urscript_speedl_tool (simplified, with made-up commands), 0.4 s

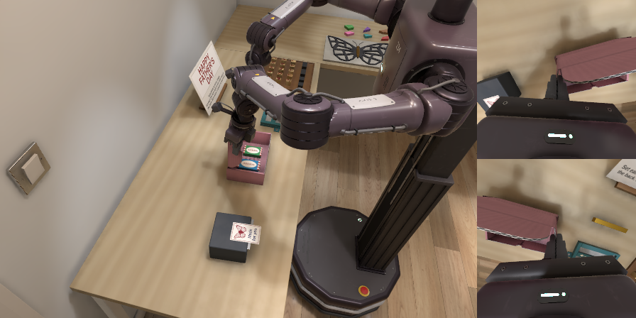R 52 774 966, -12 99 -1, -16 -1 99, 1. L 11 775 752, -11 99 4, 51 2 86, 1. Base. Camera 939, 2 74 68, 100 -2 0

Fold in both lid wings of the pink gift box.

right: speedl(in_tool([-0.042, -0.040, 0.021, -0.07, 0.38, 0.77]), a=5)
right: rq_move(255)
left: speedl(in_tool([-0.041, 0.040, 0.020, 0.08, 0.37, -0.78]), a=5)
left: rq_move(255)
set_base([0.000, 0.000, 0.000])
